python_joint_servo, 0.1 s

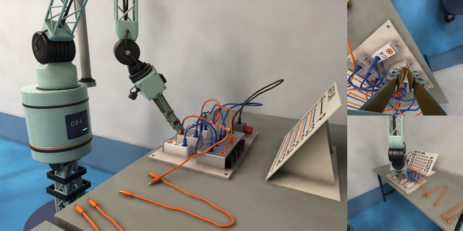R joints 7 40 143 -54 -34 -5, 619 81 893, 35 41 -84, -78 63 -1, 20. Torso joints 155. Base. Camera 1077 -735 1208, -48 83 -29, 87 50 0
arm.servo_j([0.124, 0.703, 2.488, -0.935, -0.599, -0.094])
arm.gripper.move(0.020)
torso.move(0.155)
base.move(0.000, 0.000, 0.000)

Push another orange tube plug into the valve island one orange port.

arm.servo_j([0.152, 0.623, 2.534, -0.931, -0.588, -0.100])
